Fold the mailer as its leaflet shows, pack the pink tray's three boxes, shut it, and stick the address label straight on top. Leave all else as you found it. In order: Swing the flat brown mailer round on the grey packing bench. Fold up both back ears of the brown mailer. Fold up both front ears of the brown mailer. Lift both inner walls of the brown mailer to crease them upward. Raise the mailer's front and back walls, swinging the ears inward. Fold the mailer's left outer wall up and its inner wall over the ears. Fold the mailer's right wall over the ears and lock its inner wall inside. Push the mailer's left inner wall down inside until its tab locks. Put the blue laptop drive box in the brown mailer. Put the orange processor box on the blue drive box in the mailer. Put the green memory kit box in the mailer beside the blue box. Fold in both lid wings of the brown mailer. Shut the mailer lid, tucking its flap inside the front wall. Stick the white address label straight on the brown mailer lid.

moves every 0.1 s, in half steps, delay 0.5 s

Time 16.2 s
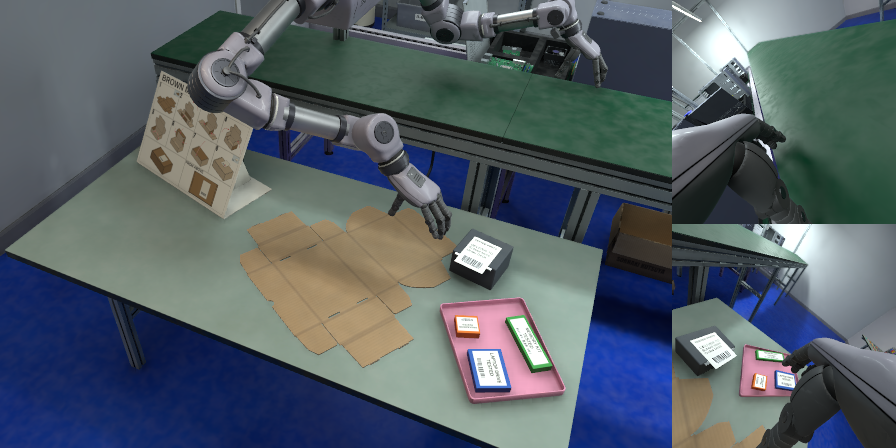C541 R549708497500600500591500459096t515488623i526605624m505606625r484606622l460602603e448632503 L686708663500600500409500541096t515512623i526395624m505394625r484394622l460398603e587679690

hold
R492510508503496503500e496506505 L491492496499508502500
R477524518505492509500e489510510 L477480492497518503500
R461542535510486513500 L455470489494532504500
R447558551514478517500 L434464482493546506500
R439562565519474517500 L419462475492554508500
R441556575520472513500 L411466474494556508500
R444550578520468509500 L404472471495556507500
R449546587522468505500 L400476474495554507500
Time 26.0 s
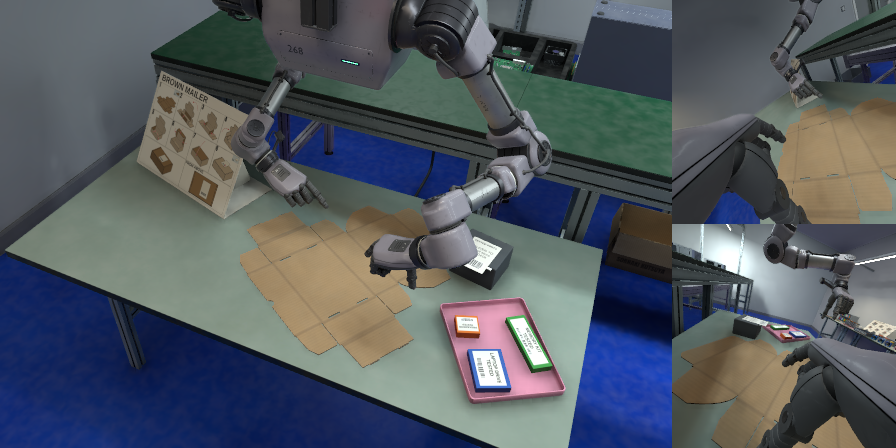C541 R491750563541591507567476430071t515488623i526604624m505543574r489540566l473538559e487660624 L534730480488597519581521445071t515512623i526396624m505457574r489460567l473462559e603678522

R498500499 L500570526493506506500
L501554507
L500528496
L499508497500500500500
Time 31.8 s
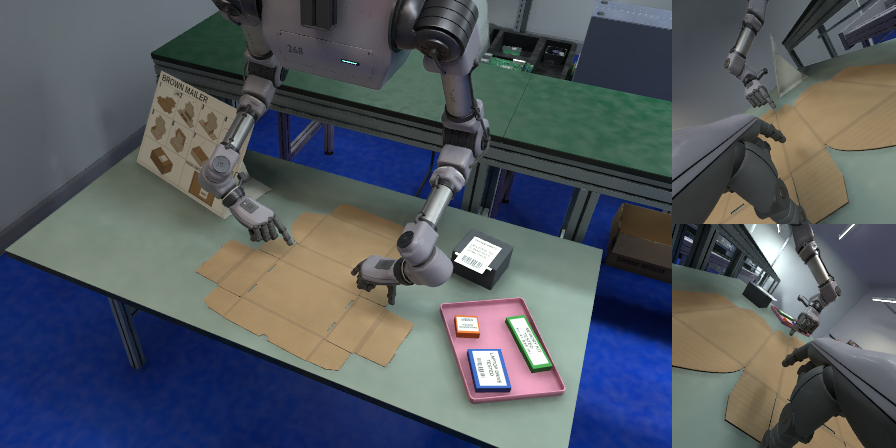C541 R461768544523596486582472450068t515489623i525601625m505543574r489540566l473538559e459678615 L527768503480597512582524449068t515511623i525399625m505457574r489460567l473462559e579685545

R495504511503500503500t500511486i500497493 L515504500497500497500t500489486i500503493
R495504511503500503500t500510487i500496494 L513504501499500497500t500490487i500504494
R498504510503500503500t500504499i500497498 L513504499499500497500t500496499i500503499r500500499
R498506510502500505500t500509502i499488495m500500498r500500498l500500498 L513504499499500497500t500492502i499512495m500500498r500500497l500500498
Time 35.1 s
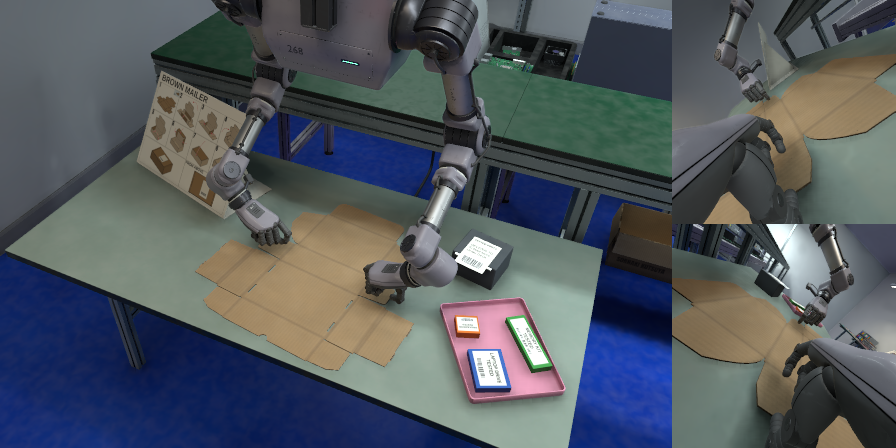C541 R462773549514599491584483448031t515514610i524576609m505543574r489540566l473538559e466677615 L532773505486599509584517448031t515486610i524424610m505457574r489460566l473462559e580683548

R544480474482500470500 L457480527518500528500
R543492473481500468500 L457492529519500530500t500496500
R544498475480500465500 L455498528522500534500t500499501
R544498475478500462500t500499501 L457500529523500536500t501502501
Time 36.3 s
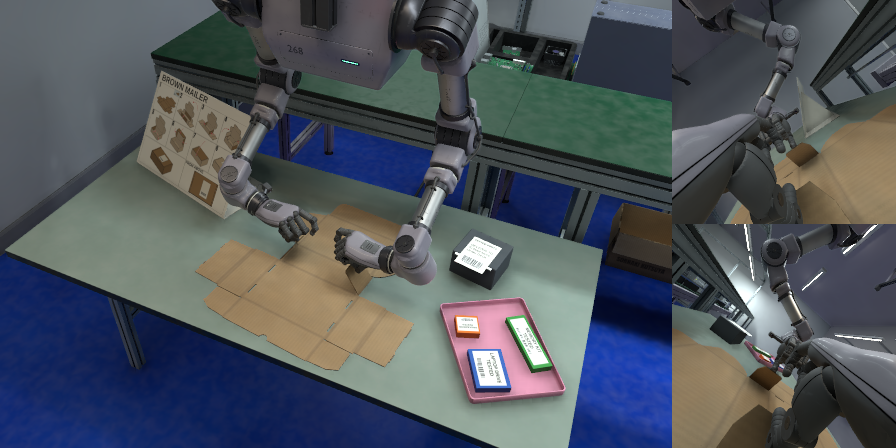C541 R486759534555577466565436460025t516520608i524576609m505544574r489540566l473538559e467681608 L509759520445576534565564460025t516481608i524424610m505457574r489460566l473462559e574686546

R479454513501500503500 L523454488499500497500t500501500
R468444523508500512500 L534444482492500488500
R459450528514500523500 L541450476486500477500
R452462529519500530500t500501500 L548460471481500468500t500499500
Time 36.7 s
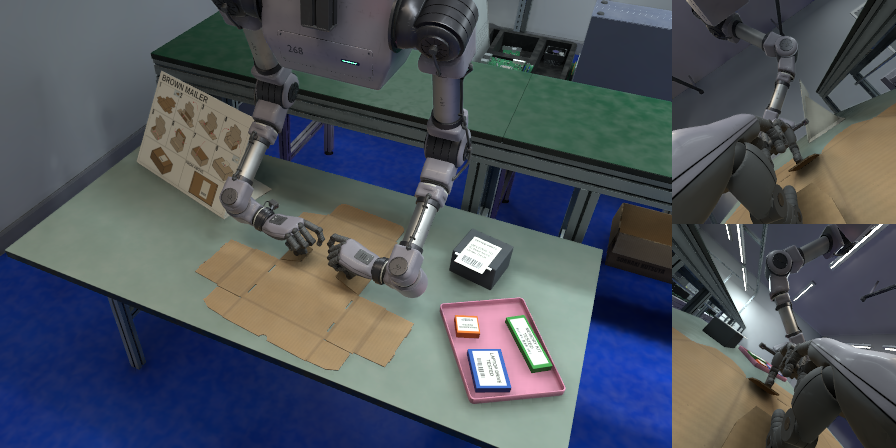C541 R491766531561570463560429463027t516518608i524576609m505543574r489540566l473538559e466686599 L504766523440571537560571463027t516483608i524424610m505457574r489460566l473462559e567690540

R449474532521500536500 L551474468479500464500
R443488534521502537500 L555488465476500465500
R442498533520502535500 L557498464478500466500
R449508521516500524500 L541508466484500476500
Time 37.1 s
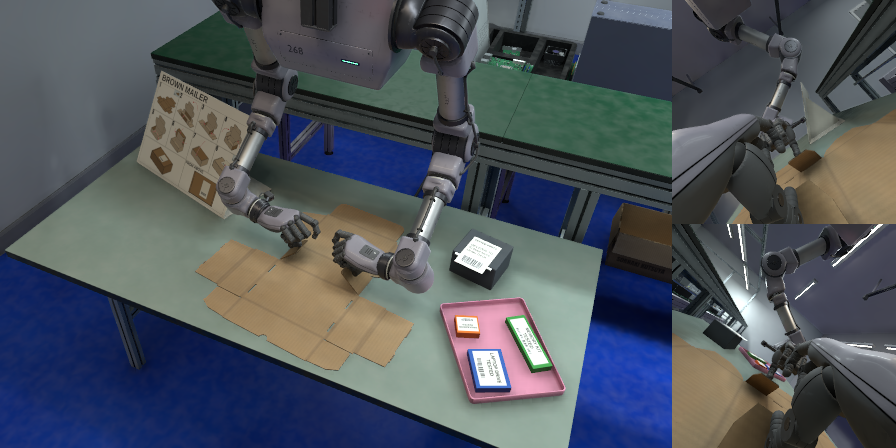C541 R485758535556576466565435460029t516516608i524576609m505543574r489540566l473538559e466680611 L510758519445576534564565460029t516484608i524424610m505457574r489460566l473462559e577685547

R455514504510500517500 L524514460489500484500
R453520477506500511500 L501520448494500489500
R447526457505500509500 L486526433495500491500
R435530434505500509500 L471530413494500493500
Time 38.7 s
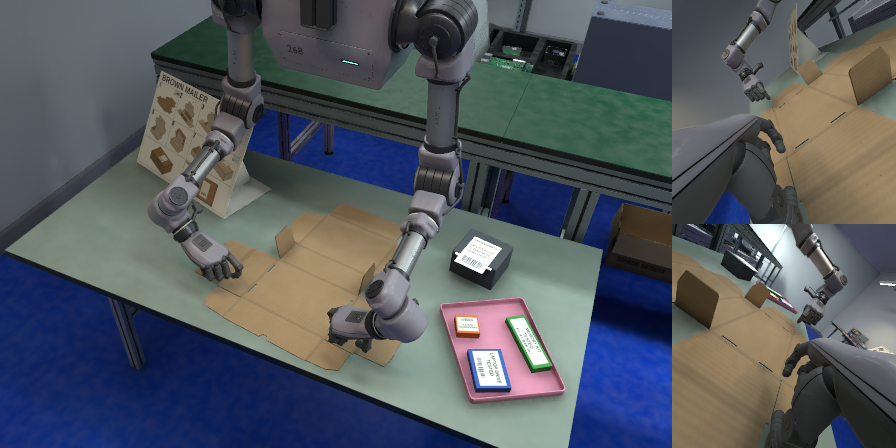C541 R433771508515598491584482448028t516517608i524576609m505543574r489540566l473538559e442693581 L510771461484598510584519448028t516483608i524424610m505457574r489460566l473462559e557694508

R502524496 L496524500
R503526497 L495526502
R503522497 L495522502
R505516498 L496516505
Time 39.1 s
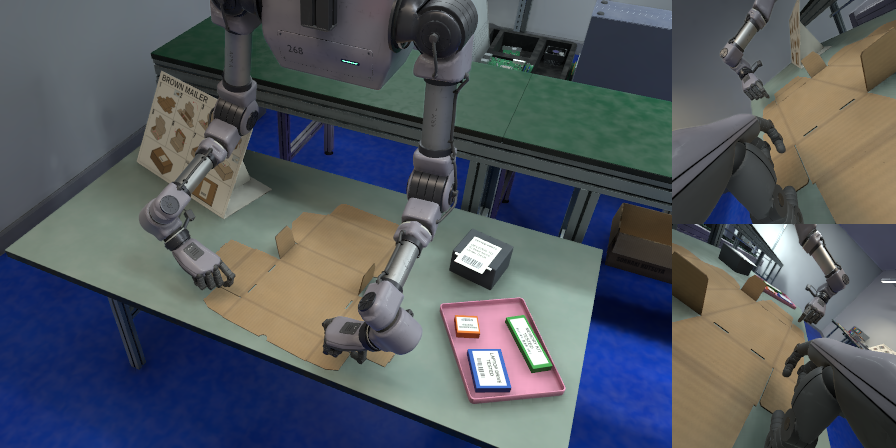C541 R431772506515598491584482448028t516517608i524576609m505543574r489540566l473538559e442693579 L508772458485598510584518448028t516483608i524424610m505457574r489460566l473462559e556694507

R506510496 L494510504
R506504496 L491504505
R511504496 L490504509
R511504494 L490504509
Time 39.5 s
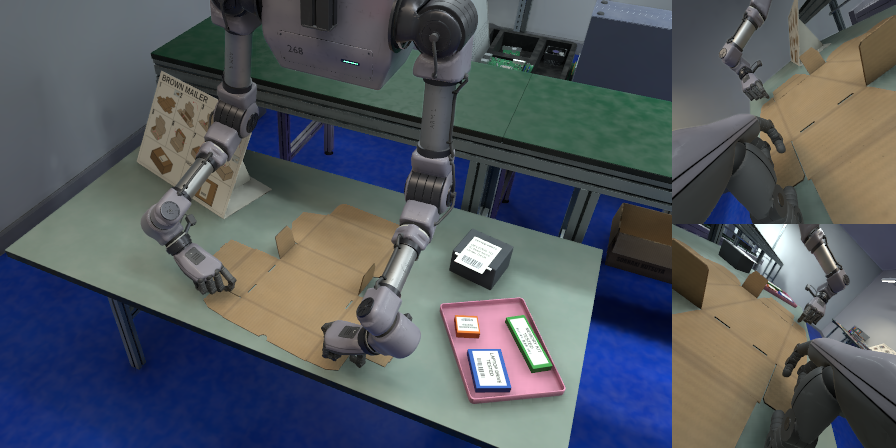C541 R431776505515598491584482448028t516517608i524576609m505543574r489540566l473538559e442693576 L508776458485598510584517448028t516483608i524424610m505457574r489460566l473462559e553694505

R511502496 L492502508t499499501
R510494498t499501501 L495494507
R507482499 L495482507
R509466495 L490468507t499498500
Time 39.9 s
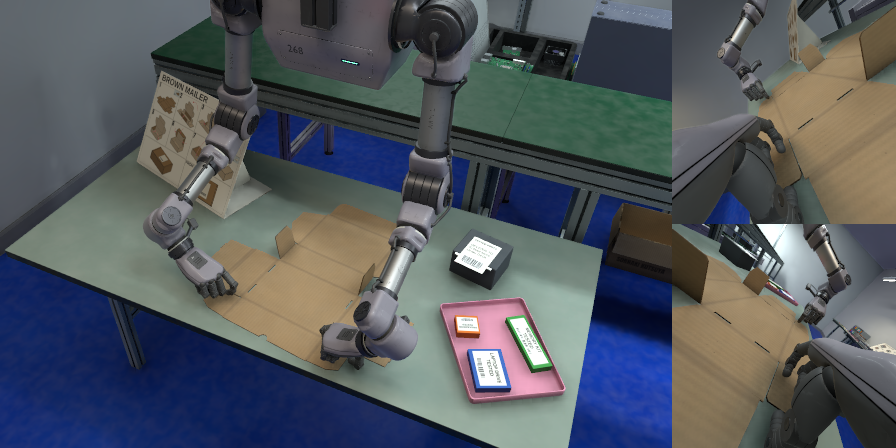C541 R432778504515598491584483448028t516516608i524576609m505543574r489540566l473538559e443694575 L506778459486599509584517448028t516484608i524424610m505457574r489460566l473462559e552694505

R512458492 L485458509
R520454489t500504499 L479452513t500496499
R527454483 L472454518t500495498
R535458480496500494500t500505498 L464460521504500506500t500494498
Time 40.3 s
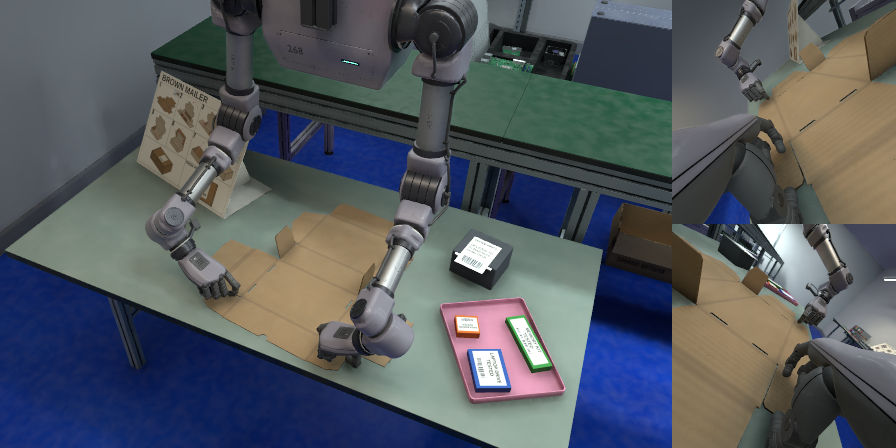C541 R434777504515599491584483448030t515515609i524576609m505543574r489540566l473538559e444694575 L505777460486599509584517448030t515485609i524424610m505457574r489460566l473462559e552695507

R541464476492500488500 L460464526508500512500
R541474476489500480500t500505499 L457474527513500521500t500495499
R544480475484500471500t500504500 L457482527518500528500t499495500
R546490474480500467500 L457492529520500533500
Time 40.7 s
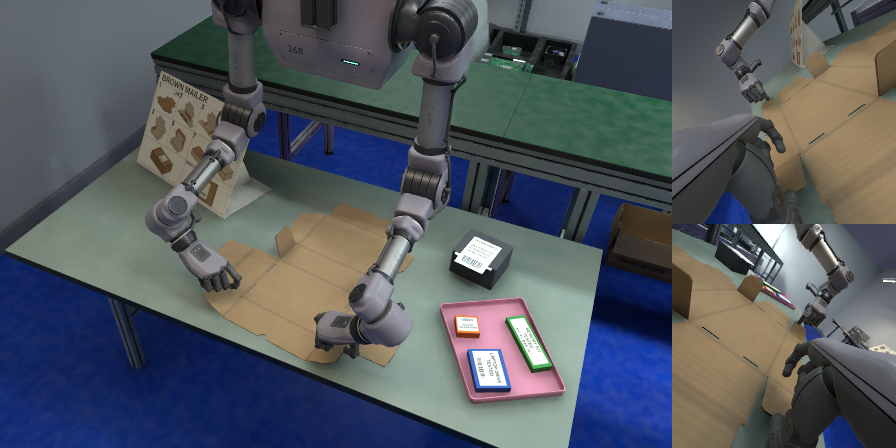C541 R436767502514599491584483448031t515514609i524576609m505543574r489540566l473538559e448693578 L503767461486599509584517448031t515486610i524424610m505457574r489460566l473462559e552695513

R544498475480500465500 L457498529520500533500t499500501
R546500474479500463500 L457500527523500536500t499503501
R544504475478500462500t500497501 L461502524522500538500t500504501
R538516478478500466500t500497501 L464514521520500535500t500504501
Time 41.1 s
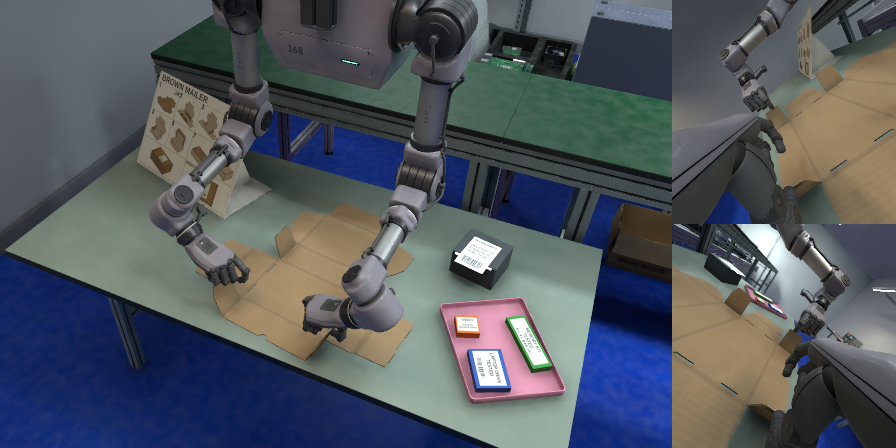C541 R444759497524596485582472450026t516518607i524576609m505543574r489540566l473538559e450694578 L494759466476596515582528450026t516481607i524424610m505457574r489460566l473462559e550695515

R530530481482500472500t500497501 L468530519518500528500
R522534485489500484500t500497501 L476534516511500516500t500503501
R516532488 L484534511
R511530496t500498500 L490530509t500502500
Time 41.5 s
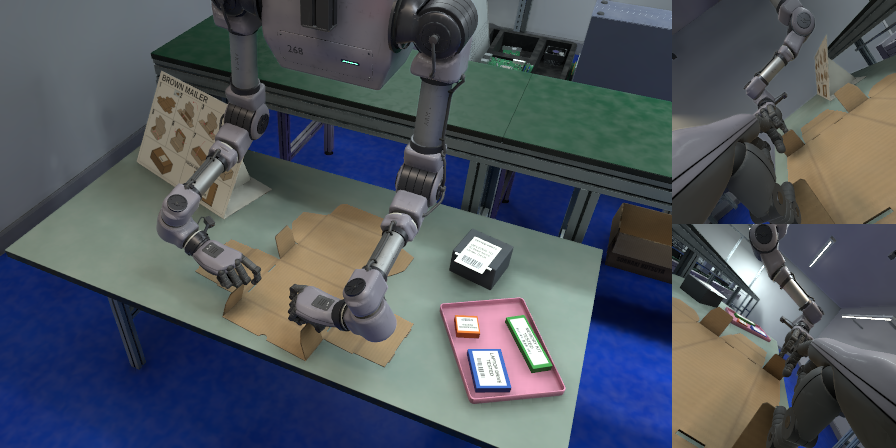C541 R455758491547583471571445456024t515520608i524576609m505543574r489540566l473538559e447694573 L484758473453583529571555456024t515480608i524424610m505457574r489460566l473462559e550695509

R503520499 L497520503500500500500
R491488505 L509488495t501501500
R481456513502500501500 L523456488499500497500
R470446524507500510500 L533446484494500489500
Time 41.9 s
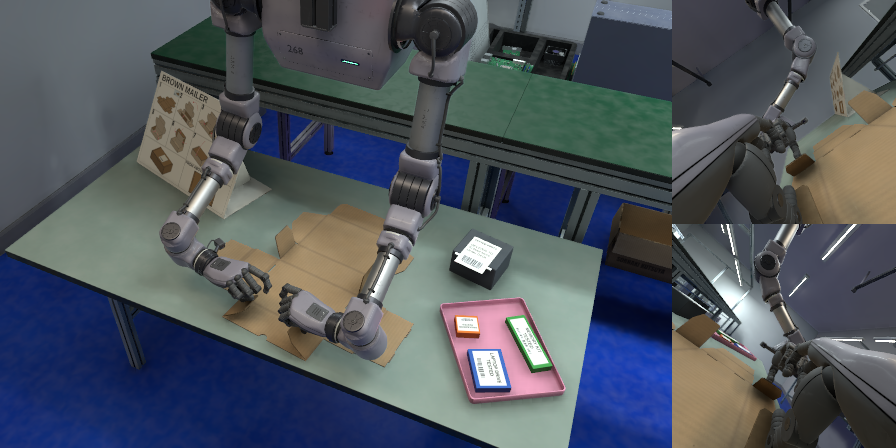C541 R461763487560571463560429463027t515518608i524576609m505543574r489540566l473538559e445695565 L478763476440571537560570463027t515483608i524424610m505457574r489460566l473462559e545694501

R462452527513500521500 L538450478487500479500
R455462528518500530500t500501500 L544460474482500470500t500499500
R452472529522500534500 L550474470480500465500
R447484531523500536500 L554486467479500464500
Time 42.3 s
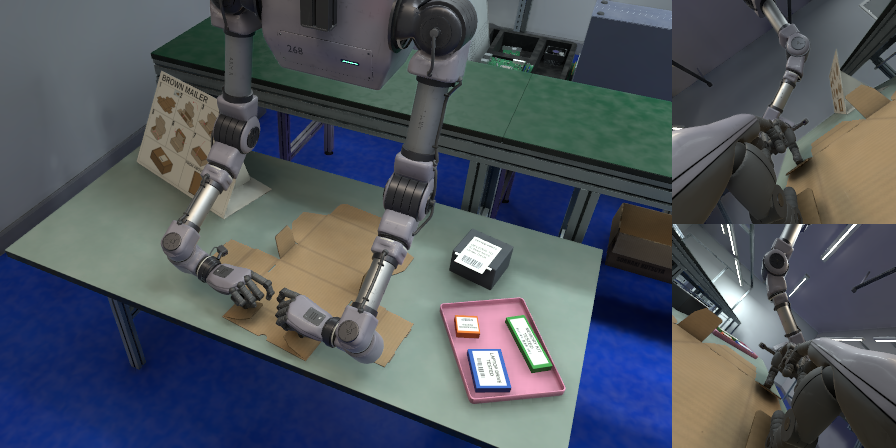C541 R461763486560571463561429463029t515516608i524576609m505543574r489540566l473538559e444694566 L478764476440571537560570463029t515484609i524424610m505457574r489460566l473462559e546694502

R446498533520500533500 L554498467480500467500
R447508536515500526500 L556508472483500473500
R448516543512500518500 L561516475488500482500
R457524558508500512500 L571524488492500488500
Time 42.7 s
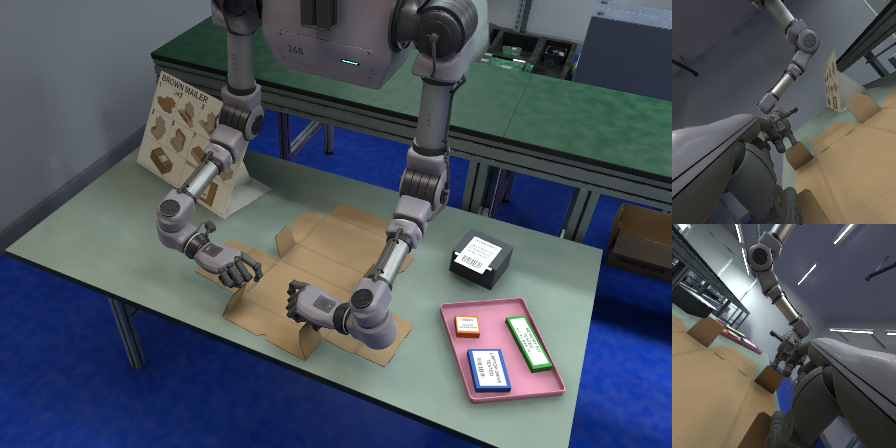C541 R452754493546584471572446456028t515516608i524576609m505543574r489540566l473538559e445693579 L487754471454584529572554456029t516484609i524424610m505457574r489460566l473462559e554695511

R464532572506500511500 L581530499493500490500
R470538587505500509500 L588538513495500491500
R475542592504500506500 L592542519497500492500
R478542589504500506500 L588542523496500494500
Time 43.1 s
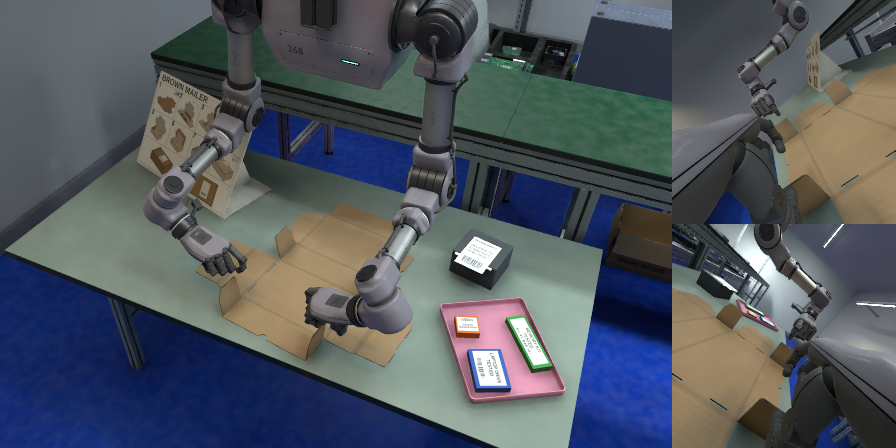C541 R439755501526595484581469450028t516517608i524576609m505543574r489540566l473538559e442692585 L501755464474595516581530450028t516483609i524424610m505457574r489460566l473462559e559695512

R482540586504500506500 L588540523495500496500
R486536577 L575534522497500497500
R488528558501500503500 L557528514497500497500
R490516533501500503500 L533516506
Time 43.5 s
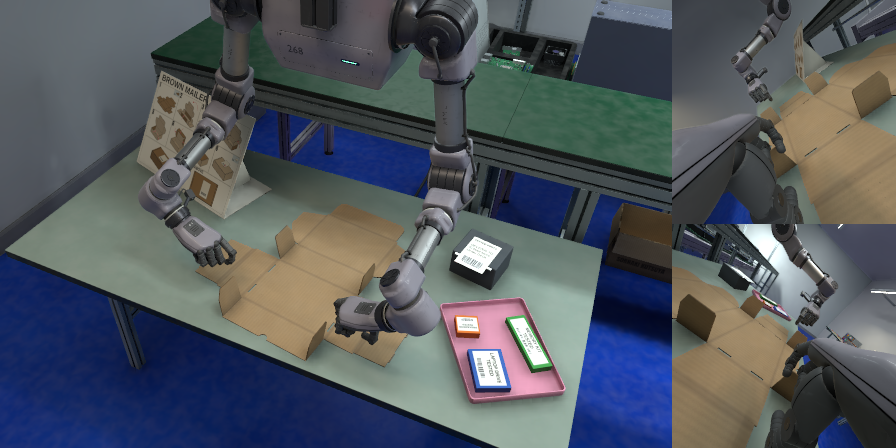C541 R431762518519597488583478449028t515517608i524576609m505543574r489540566l473538559e436686597 L519762464481597512583522449028t516483609i524424610m505457574r489460566l473462559e573692514

L512504503
hold
hold
R503512499 L496512500
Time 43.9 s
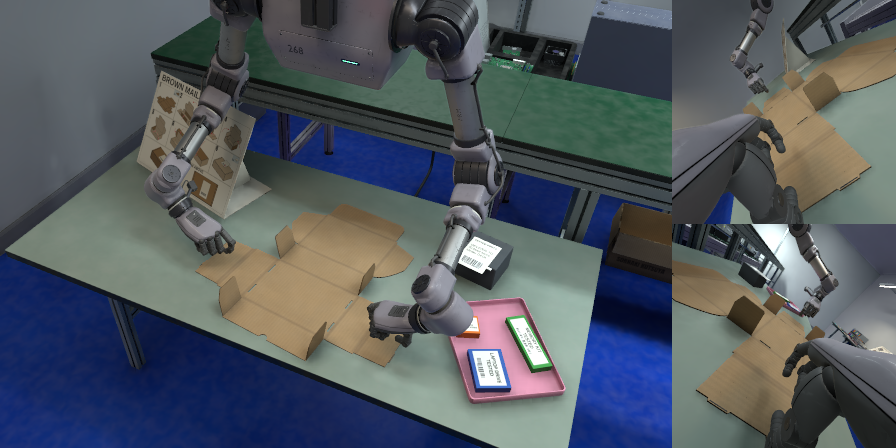C541 R428770534516598490584481448028t515517608i524576609m505543574r489540566l473538559e433682605 L535769468484598510584519449028t516483609i524424610m505457574r489460566l473462559e582690515

R503524499 L495524502
R503526497 L495526502
R505522498 L495522502
R505516498 L495516502
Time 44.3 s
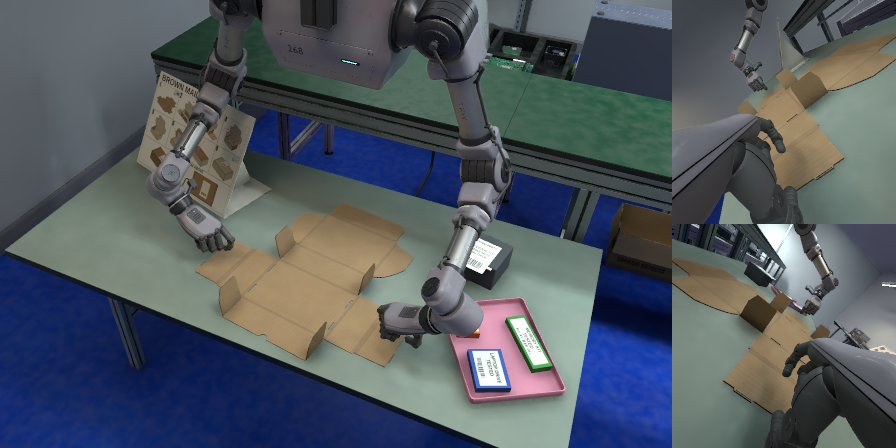C541 R426772538515598491584482448028t515517608i524576609m505543574r489540566l473538559e432681607 L539772469485598509584518449028t516483609i524424610m505457574r489460566l473462559e585688516

R503510497 L494510504
R507504494 L491504505
R511504494 L490504507
R511504494500500500500 L490504507t499499500
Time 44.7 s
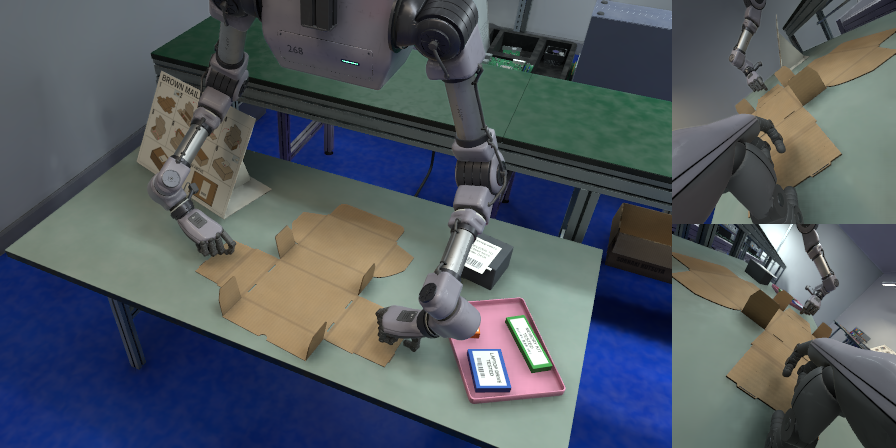C541 R427776538515598490584482448028t515517608i524576609m505543574r489540566l473538559e434683603 L538776469485598509584518449028t516483609i524424610m505457574r489460566l473462559e581690515

R511502494 L490502507
R508494497t499501501 L492494508502500501500
R507482499 L493482506
R509468495 L490468507t500497500
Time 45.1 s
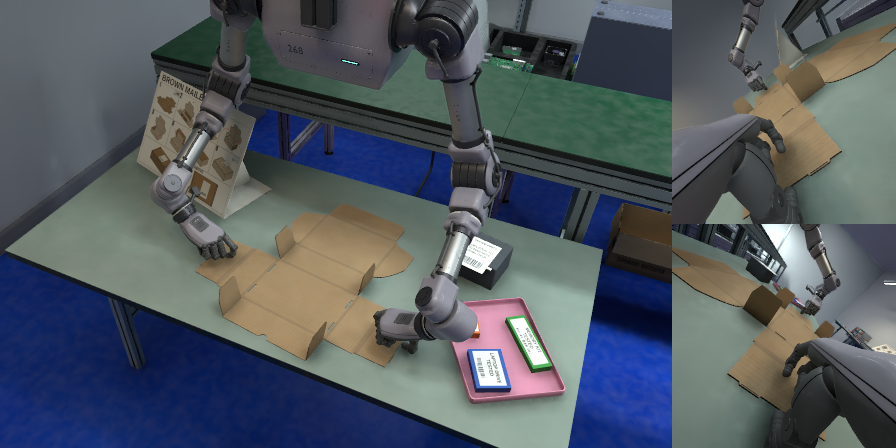C541 R428778537515598491584483448028t516516608i524576609m505543574r489540566l473538559e435684602 L537778470485599509584517449029t516484608i524424610m505457574r489460566l473462559e580690515

R512458492497500497500t500504499 L487458510503500503500
R515456491491500485500 L484456511509500515500
R517458490485500474500t500506498 L483458510515500526500t500494498
R514466493478500462500t500507498 L486466507523500536500
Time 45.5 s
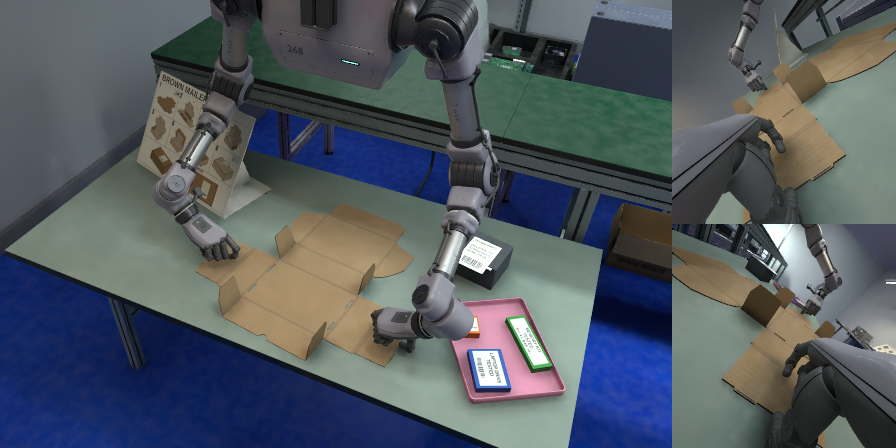C541 R429777537514599491584483448030t515515609i524576609m505543574r489540566l473538559e437684603 L536777471486599509584517448030t515485609i524424610m505457574r489460566l473462559e580690517

R511476496473500453500t500507498 L490476507530500546500t500493498
R506488496472500450500t501507498 L494488504531500549500t500493499
R506496496471500452500t501507499 L494496504529500548500
R510502493473502457500 L490504507526500544500
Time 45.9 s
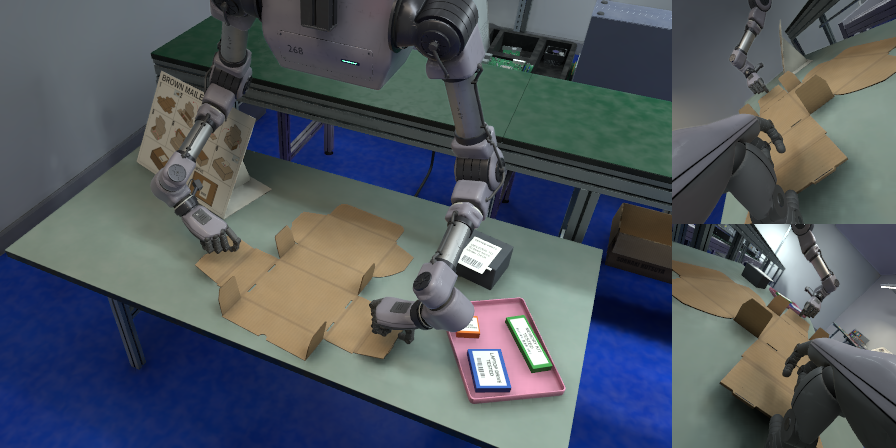C541 R431768535520597487583476449032t515513610i524576609m505543574r489540566l473538559e433680607 L534768472480597512583524449031t515487610i524424610m505457574r489460566l473462559e585688517

R515508491477502464500 L487508510521500536500
R517510492486500477500t501500502 L484508512515498522500
Rt500494503 Lt499503502
Rt499489504 L486508511502500505500t498508503
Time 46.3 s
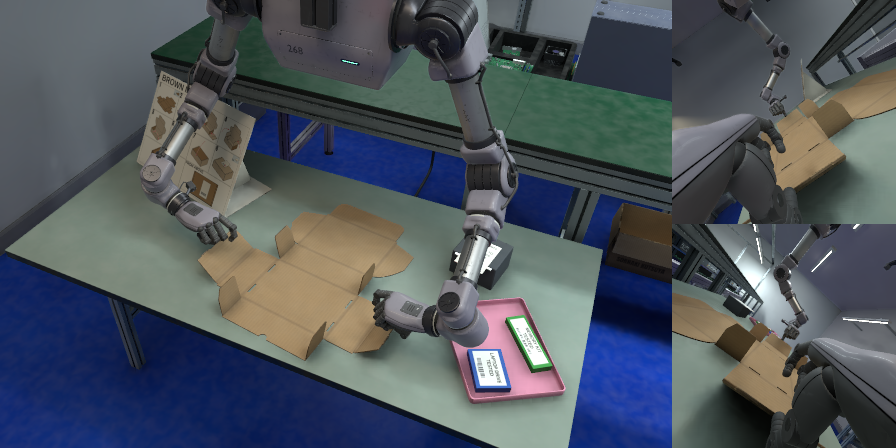C541 R432762535549582471570443457027t515518607i524576609m505543574r489540566l473538559e423681600 L533762473452582530570557457028t515483607i524424610m505457574r489460566l473462559e585688504

Rt499486505 L489508510t498512504
Rt499484505 Lt498514505
R512508497t499483505 Lt498516505
R514508498498502499500t498482505 Lt498517505
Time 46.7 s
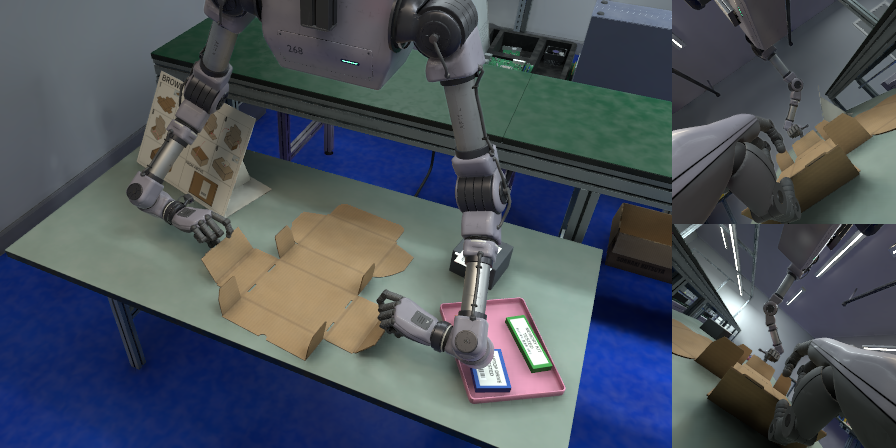C541 R433762534564566461557425465015t517529604i524576609m505543574r489540566l473538559e422685591 L532761473437567539557574465017t516473605i524424610m505457574r489460566l473462559e579688495

Rt498482504 Lt498517504
Rt498483503 Lt498517503
Rt498483502 Lt497516503
Lt497516502
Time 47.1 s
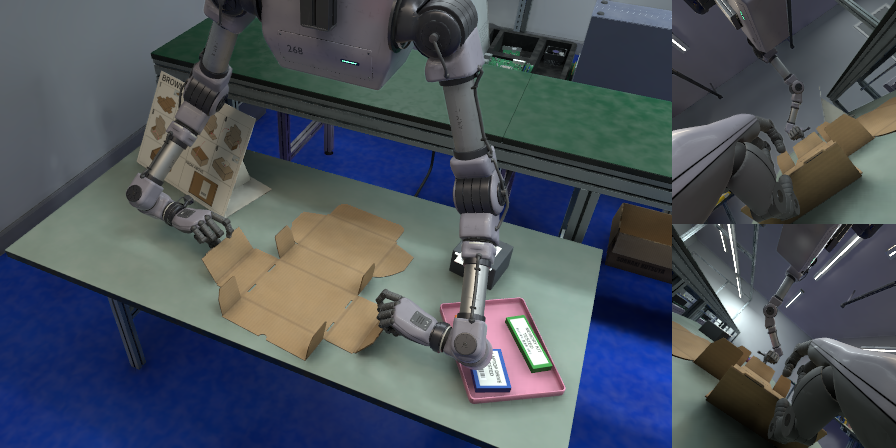C541 R433761534564566461556425466017t517528605i524576609m505543574r489540566l473538559e422685591 L532761473437566540556575465017t517472605i524424610m505457574r489460566l473462559e578688495

Rt498485501
R522516490t498487501 Lt496512501
Rt498493500
Rt498497500 Lt497503500
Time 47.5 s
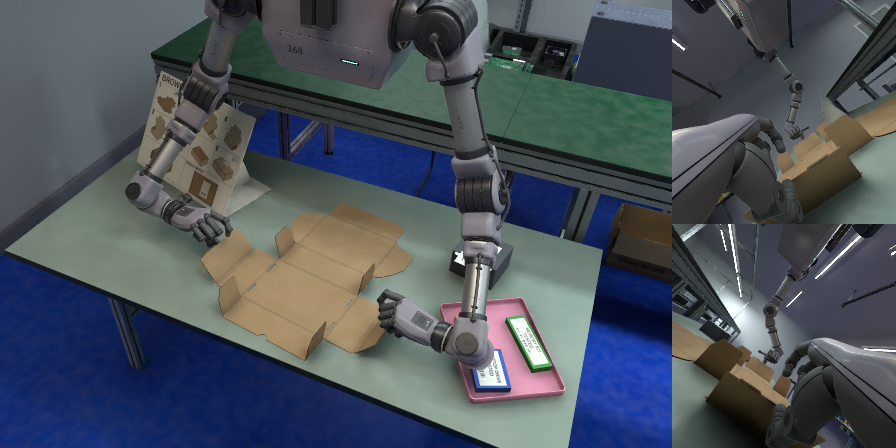C541 R432761534564567462557426465023t517521608i524576609m505543574r489540566l473538559e421684592 L533761472437567540557574464023t517478608i524424610m505457574r489460566l473462559e579688495

Rt499502499 Lt497499499
Rt499504499 Lt497495499
Rt499507498 Lt497493499
Rt499508498 Lt497493498
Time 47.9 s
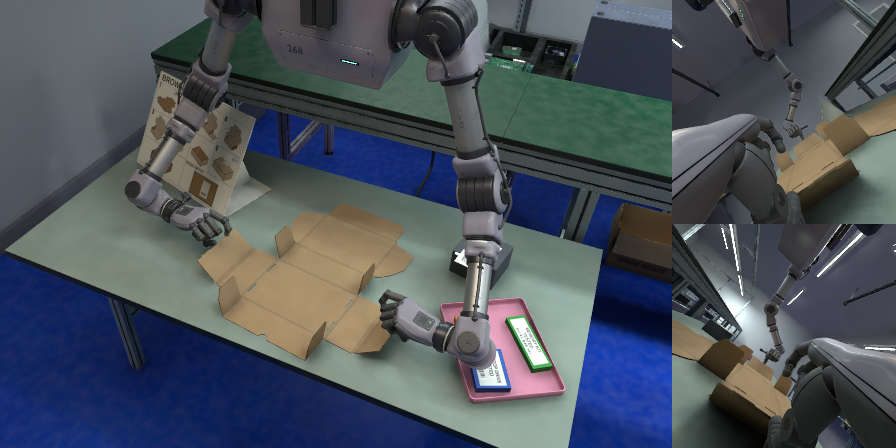C541 R432761535563568463558427464035t516510609i524576609m505543574r489540566l473538559e421684593 L534761472438568539558573464035t516490609i524424610m505457574r489460566l473462559e580688495

Rt499508498 Lt497494498
Rt499505498 Lt497497499
Rt499501500
Lt497503502
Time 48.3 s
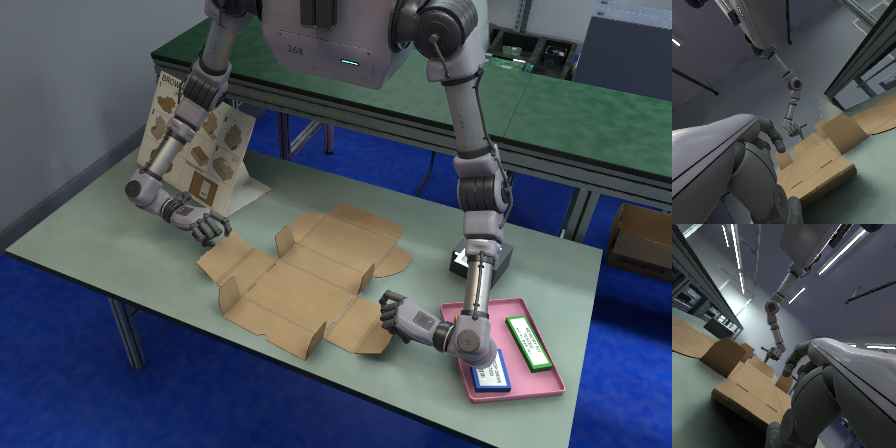C541 R431762535562569463559428464038t515507610i524576609m505543574r489540566l473538559e421684593 L534761472439569539559572464036t516491610i524424610m505457574r489460566l473462559e580688496

Rt499493503 Lt498506503
Rt499490504 Lt498509503
Rt499487504 Lt498511504
Rt498485504 Lt497513504
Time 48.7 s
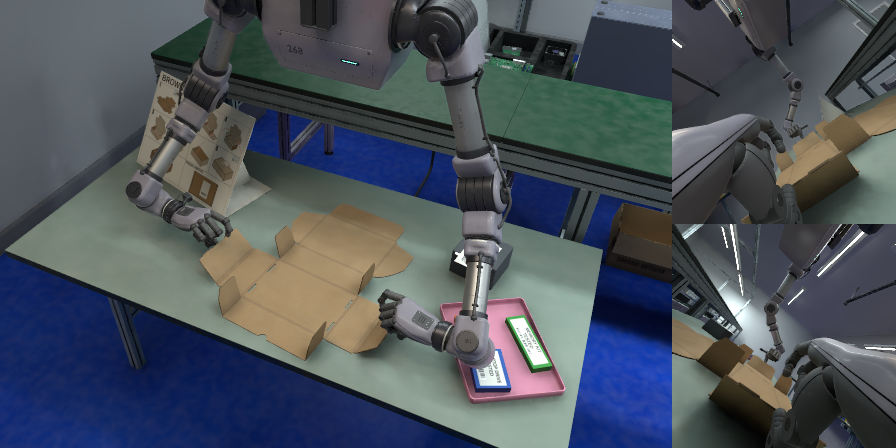C541 R433761534563568462558427465023t515522606i524576609m505543574r489540566l473538559e422684592 L533761473438568539558573464023t515479606i524424610m505457574r489460566l473462559e579688496

R517508492504502506500t498483504 L483508514496498494500t497514504
R525502489513500519500t498482504 L474502519488498482500t497516504
R532500486518500530500t497481503 L467498525483500473500t496516503
R539500480520502535500t498482502 L461498529478500466500t497515502
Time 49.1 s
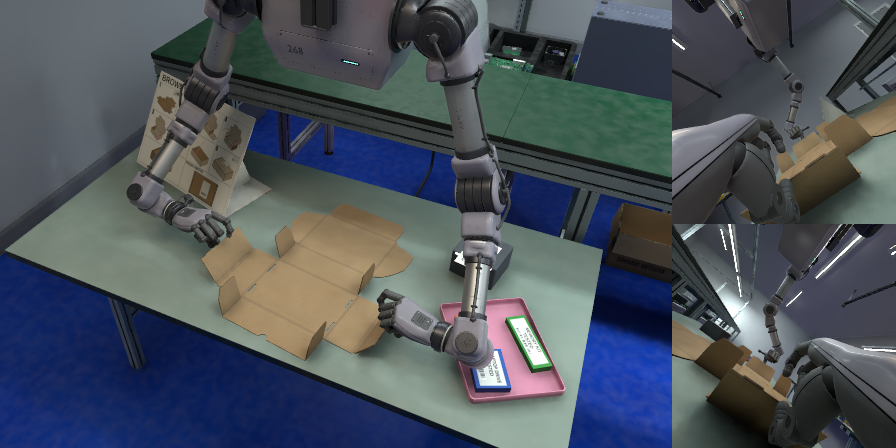C541 R433761534564567461557426465019t516526605i524576609m505543574r489540566l473538559e422684592 L532761473437567539557574465020t516476606i524424610m505457574r489460566l473462559e579688495

R542498479520502535500 L461498529478498466500t497512502
R523492488512502523500 L481494513485496478500t497505501
R495488502504502511500t499500500 L506490496492498492500t498500500
R465502520t500507499 L531502479t501494499
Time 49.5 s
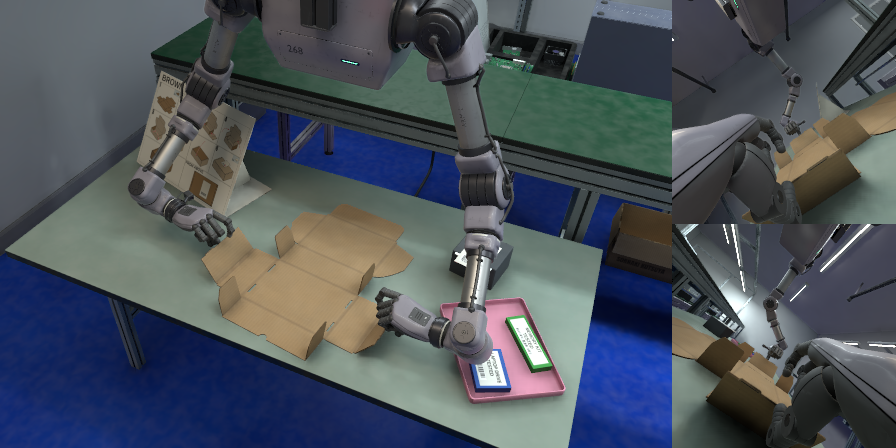C541 R434760533556576467565435461025t516520608i524576609m505543574r489540566l473538559e424681601 L531760474445576535565565460025t515481608i524424610m505457574r489460566l473462559e585688506

R450522528498502499500t501511498 L548522471t502491499
R453546527t501510498 L548546471t503491499
R464558521t501507499 L536558477500500500500
R482558512 L519558487t501497499
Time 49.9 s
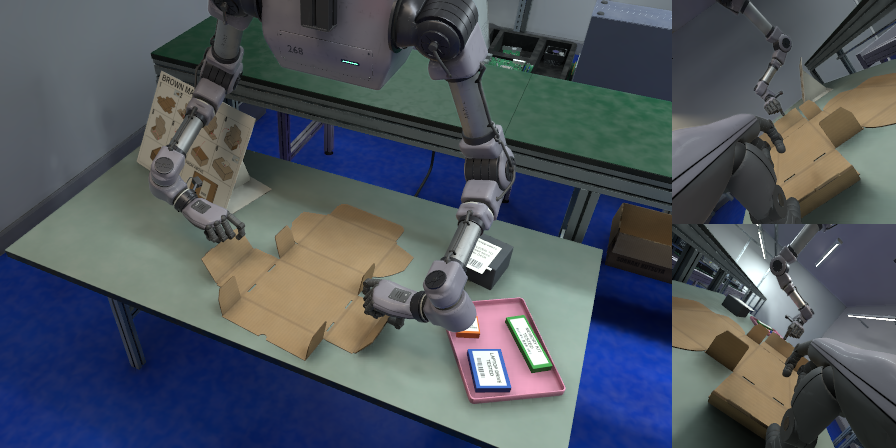C541 R438758532537590479577457453040t514504610i524576609m505544574r489540566l473538559e429678609 L528758476464591523577542453039t513494610i524424610m505457574r489460566l473462559e588687517

R494548504 L506548496
R499530502 L500530500
hold
L501502503
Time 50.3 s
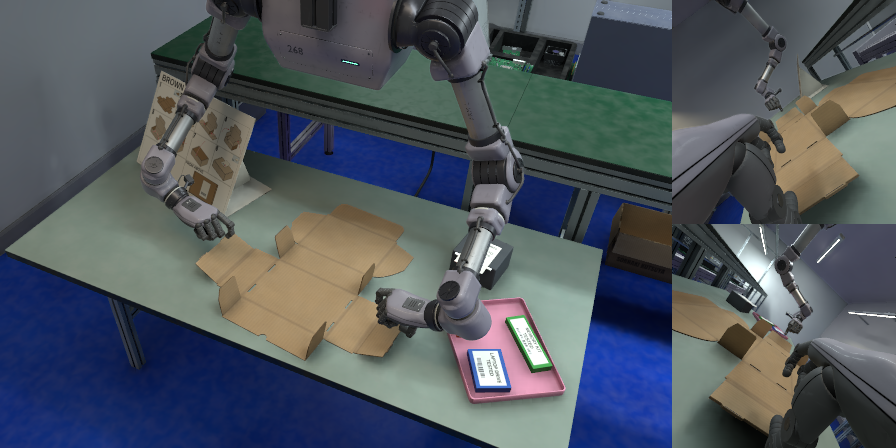C541 R428764537536590478577457452030t515515608i524576609m505544574r489540566l473538559e424679605 L537764470464590522577543453030t515485609i524424610m505457574r489460566l473462559e588687508

L501502503
R500502500
hold
R506500496499500497500 L494498504501500503500
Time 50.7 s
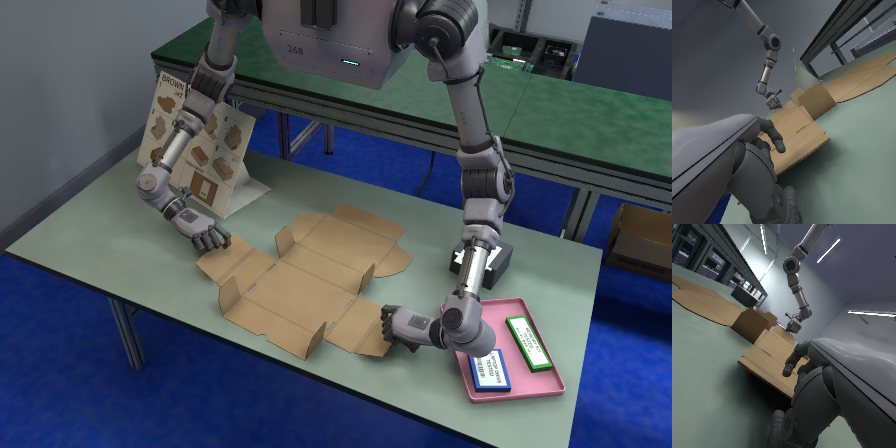C541 R427772538537590477577457452028t515517608i524576609m505544574r489540566l473538559e425682600 L538772469464590522577543453028t515483608i524424610m505457574r489460566l473462559e583688504

R517496490495500491500 L483496510505500509500
R523494486489500484500 L478494515511500516500
R523492488484500476500 L479492513516500524500
R518486488483500473500 L481486509517500527500
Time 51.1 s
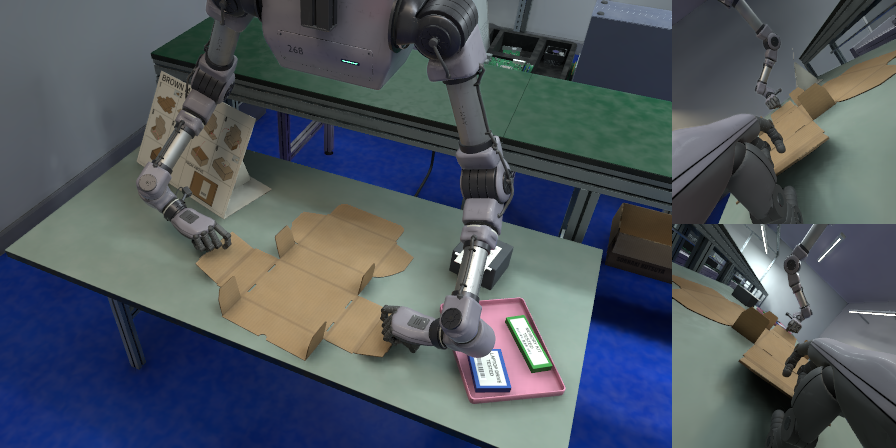C541 R427773538536590478577457452028t515517608i524576609m505544574r489540566l473538559e425682600 L539773469464591522577542452028t515483608i524424610m505457574r489460566l473462559e583688505

R514482489484500476500 L483482508516500524500
R513480490487500479500 L487482510513500521500
R512480492490500483500 L488482508510500517500
R509486495494500489500 L492486503507500510500
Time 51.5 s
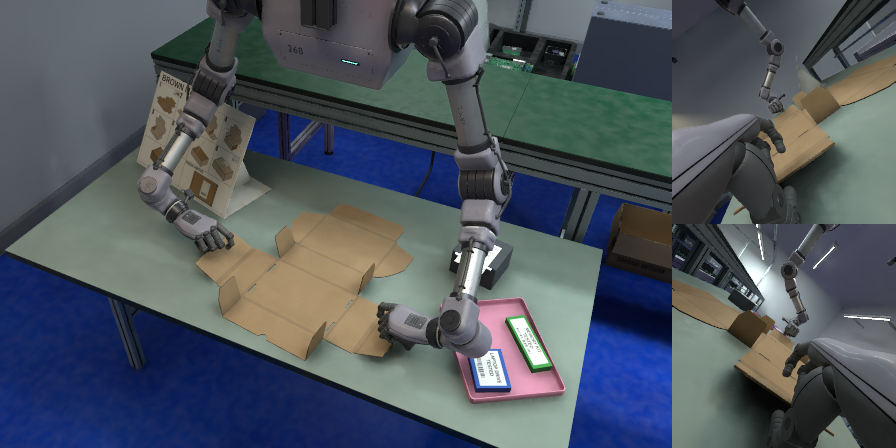C541 R431771536544586473573448455028t515517608i524576609m505544574r489540566l473538559e425684596 L535771472456586527573551455028t515483608i524424610m505457574r489460566l473462559e580689502

hold
L499498502
hold
hold
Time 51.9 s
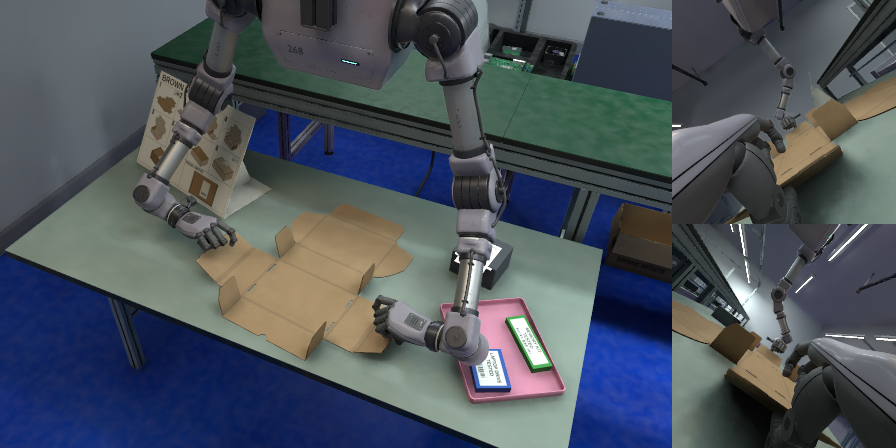C541 R434767533558573464562432461028t515517608i524576609m505544574r489540566l473538559e424685591 L531767474442573535562568461028t515483608i524424610m505457574r489460566l473462559e577689498

hold
Rt500501500i500499500 Lt500498500i500502500
Ri500495500 Li499505500
hold
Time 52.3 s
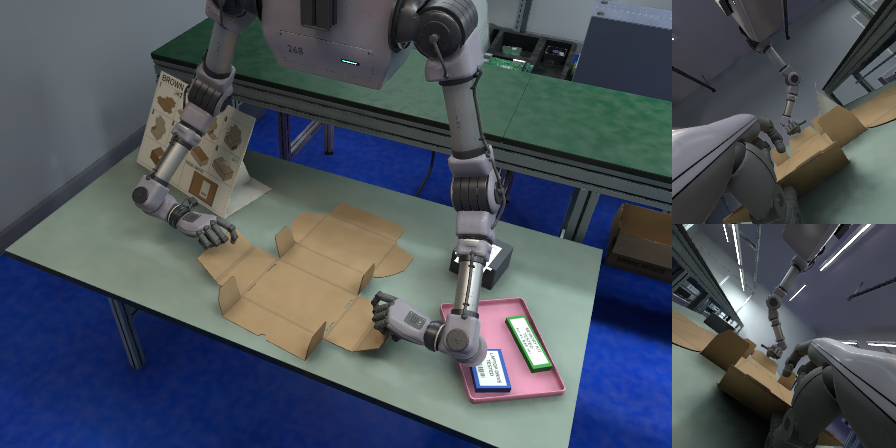C541 R435765533560571463560429463028t515517608i524576609m505544574r489540566l473538559e424686591 L530765475440571537561570463028t515484608i524424610m505457574r489460566l473462559e577689498

Rt500501500i500495500 Lt500499500i499505500
Ri500495500 Li499505500
Ri500495500 Li499505500
Ri500495500 Li499505500
Ri500495500 Li499505500
Ri500495500 Li499505500
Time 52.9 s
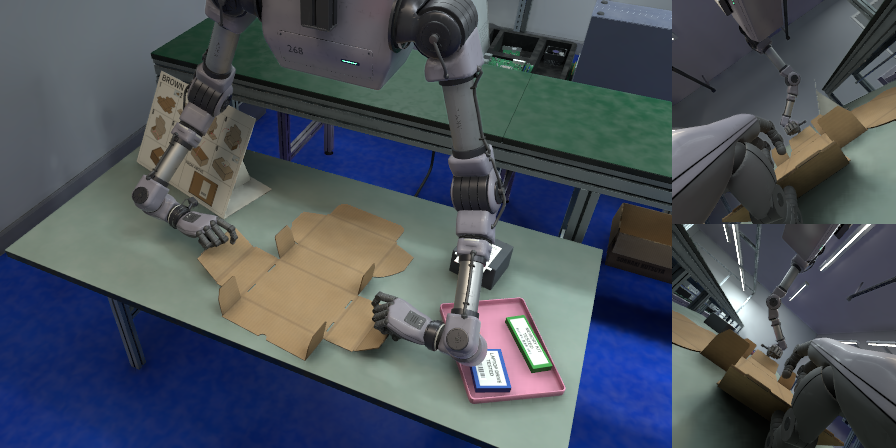C541 R435766533560571463560429463026t516517608i523571609m505544574r489540566l473538559e424686591 L530765475440571537561570463025t515483608i523429610m505457574r489460566l473462559e577689498

Ri500495500 Li499505500
Ri500495500 Li499505500
Ri500495500 Li499505500
Ri500495500 Li499505500
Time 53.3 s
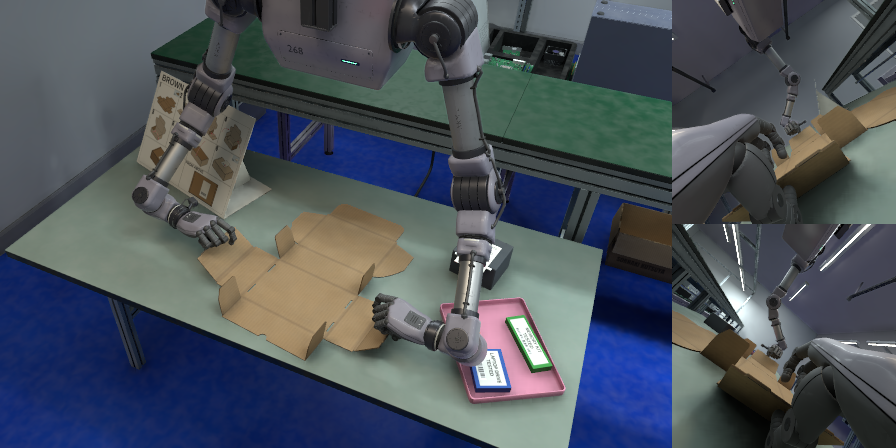C541 R435766533560571463560429463022t516518608i523566609m505544574r489540566l473538559e424686591 L530765475440571537561570463022t515482608i523435610m505457574r489460566l473462559e577689498

Ri500495500 Li499505500
Ri500495500 Li499505500
Ri500495500 Li499505500
Rt500502500i500497500 Lt500496500i500501499
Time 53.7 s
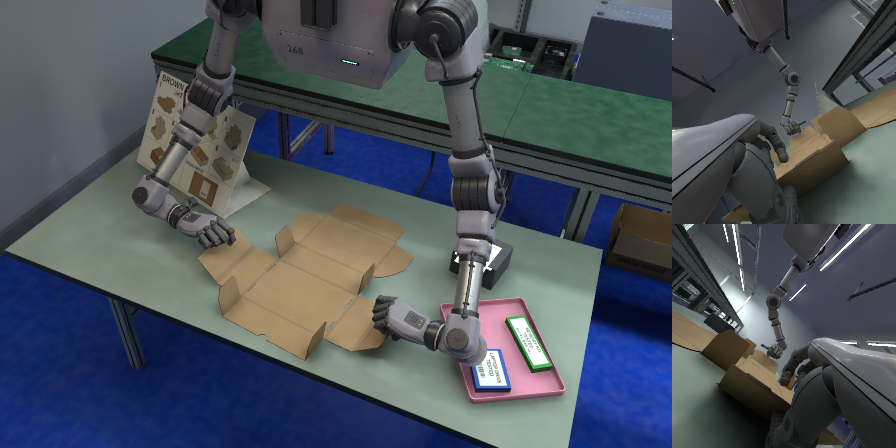C541 R435766533560571463560429463019t516518608i522560609m505544574r489540566l473538559e424686591 L530765475440571537561570463018t515482608i522441610m505457574r489460566l473462559e577689498

Rt500505499i500499498r500500499 Lt501492499i500503497m500500498r500500498l500500498
Rt501509498i500496496m500500497r500500497l500500498 Lt501489498i500506495m500500497r500500497
Rt501512497i500493494 Lt501489497i500508494m500500497r500500497l500500497
Rt501510498m500500497r500500497l500500497 Li500505496m500500497r500500497
